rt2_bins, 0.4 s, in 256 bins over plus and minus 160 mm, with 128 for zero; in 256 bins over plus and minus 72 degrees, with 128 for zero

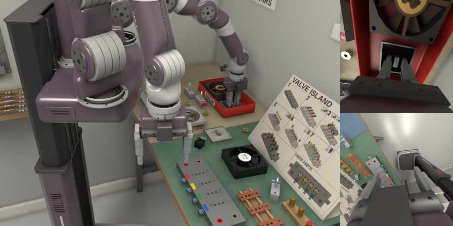R 218 -344 299, 0 0 -100, -100 -6 0, 94. L 529 345 30, 1 0 -100, 94 34 1, 28. Base. Camera 216 -926 799, 2 84 -55, 100 -1 2

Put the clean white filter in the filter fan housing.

0 128 128 128 128 128 128 0 127 127 154 128 128 128 179 128 128 128
